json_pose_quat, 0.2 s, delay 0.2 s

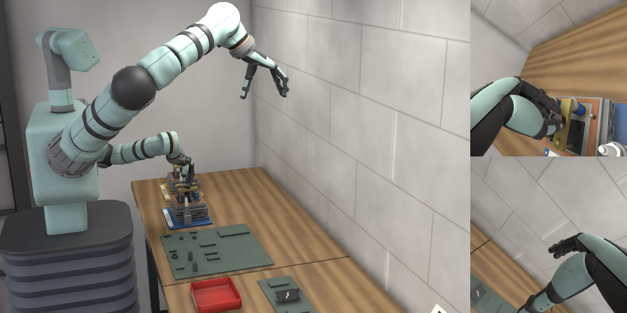R 484 -283 1464, 0 0 -100, 100 0 0, 81, tips 13 -10 103, 18 89 104, 3 90 105. L 379 344 1023, -1 0 -100, -62 -78 0, 7, tips 13 -29 105, 21 -48 106, 5 -48 105. Base. Camera 85 -1639 1756, 22 93 -30, 97 -24 -3
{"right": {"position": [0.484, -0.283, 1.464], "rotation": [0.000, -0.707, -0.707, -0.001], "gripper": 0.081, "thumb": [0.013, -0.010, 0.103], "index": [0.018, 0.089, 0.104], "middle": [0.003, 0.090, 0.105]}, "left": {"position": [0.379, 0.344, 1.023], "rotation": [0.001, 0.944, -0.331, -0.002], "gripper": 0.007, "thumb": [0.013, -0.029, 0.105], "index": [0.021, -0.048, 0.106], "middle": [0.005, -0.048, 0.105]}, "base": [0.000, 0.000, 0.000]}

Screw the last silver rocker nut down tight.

{"right": {"position": [0.484, -0.283, 1.465]}, "left": {"position": [0.379, 0.345, 1.023], "rotation": [0.003, 0.801, -0.599, -0.003], "gripper": 0.000, "thumb": [0.015, -0.048, 0.098], "index": [0.018, -0.037, 0.102], "middle": [0.004, -0.040, 0.101]}}
